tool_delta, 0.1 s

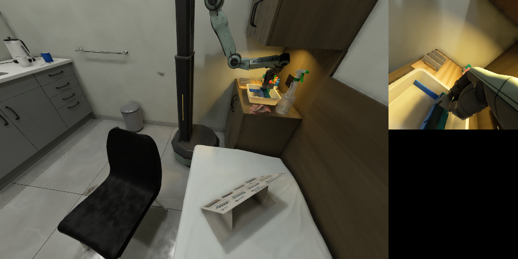R 653 444 1250, 0 100 6, 17 -6 98, 0, tips 19 47 148, 30 64 150, 8 65 149, -14 51 68. Base. Camera 1375, 2 62 78, 100 -3 0

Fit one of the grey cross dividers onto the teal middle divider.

R500501501500500501500t503520493i498489495m499493496r500499501 B500500500
